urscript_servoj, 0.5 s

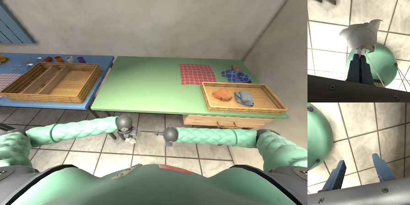R joints 34 44 -88 132 25 -89 0, 385 -98 594, 17 0 -98, 98 -5 17, 56. L joints 34 53 -78 136 43 -90 72, 394 164 652, 0 0 -100, -14 -99 0, 2. Torso joints 631. Base. Head 0 52. Camera 133 1 1383, 61 0 -79, 0 -100 0
servoj([0.5862, 0.7752, -1.5287, 2.3087, 0.4349, -1.5536, 0.0026]) # right
rq_move(124) # right
servoj([0.5986, 0.9207, -1.3635, 2.3798, 0.7528, -1.5659, 1.2519]) # left
rq_move(250) # left
set_torso([0.631])
set_base([0.000, 0.000, 0.0000])
set_head([0.0008, 0.9085])

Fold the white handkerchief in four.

servoj([0.5830, 0.7746, -1.5324, 2.3031, 0.4294, -1.5475, 0.0030]) # right
servoj([0.5948, 0.9196, -1.3663, 2.3737, 0.7469, -1.5600, 1.2500]) # left
rq_move(255) # left
set_torso([0.683])
set_base([0.000, 0.000, 0.0004])
set_head([0.0029, 0.9083])
